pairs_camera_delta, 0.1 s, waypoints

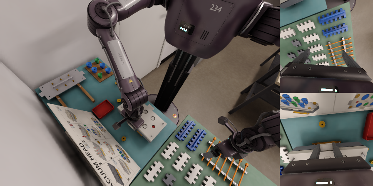R -43 171 678, -8 54 84, -71 -62 33, 40. L 331 245 547, -10 55 83, 92 -28 29, 110. Base. Camera 740, 9 -55 -83

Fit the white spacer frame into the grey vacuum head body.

R: position x=+1 y=+0 z=+0 rotation rx=+0.1 ry=+0.0 rz=+0.0 grip=+9 | L: position x=+0 y=+0 z=+0 rotation rx=-0.1 ry=+0.3 rz=+0.4 | base forward=+0 left=+0 turn_left=+0.0
